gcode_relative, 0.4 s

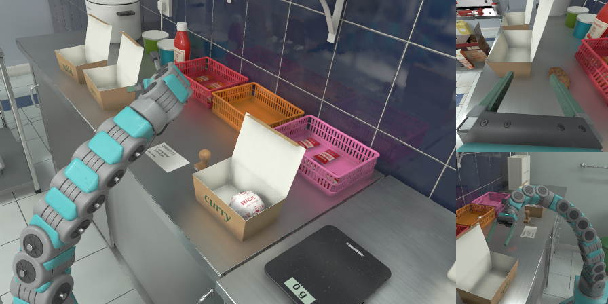R 541 352 988, 6 88 -48, 99 -12 -9, 80. Camera 39 -673 1535, 54 62 -57, 79 -61 8

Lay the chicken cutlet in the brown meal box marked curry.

G91 G1 X68.9 Y8.0 Z-15.0 A7.7 B-5.1 C0.9 S80.0
